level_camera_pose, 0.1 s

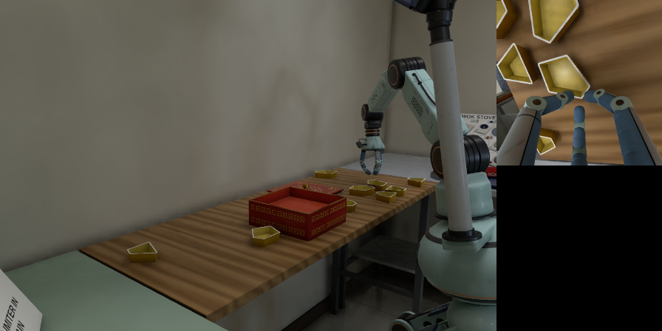R 528 384 1740, 3 98 -18, -12 18 98, 19, tips 0 -18 147, 15 9 146, -15 9 146. Base. Camera 447, 0 20 98, 100 0 0
R632596685503598482488518598019t500500500i500500500m500500500 B500500500

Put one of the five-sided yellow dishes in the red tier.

R631597686503598482488518598020
